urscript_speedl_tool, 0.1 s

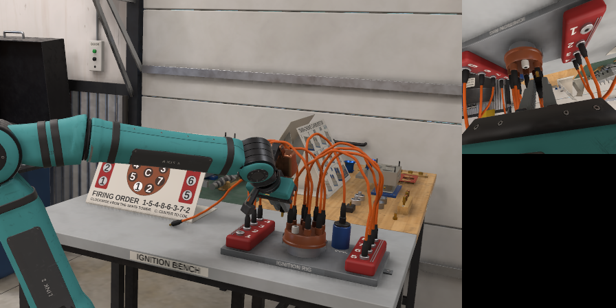R 150 380 1335, 38 65 66, -86 0 50, 14. Base. Camera 539, 1 18 98, 100 -5 0

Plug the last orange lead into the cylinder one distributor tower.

speedl(in_tool([0.005, -0.033, 0.052, 0.16, -0.13, 0.11]), a=5)
rq_move(254)
set_base([0.000, 0.000, 0.00])
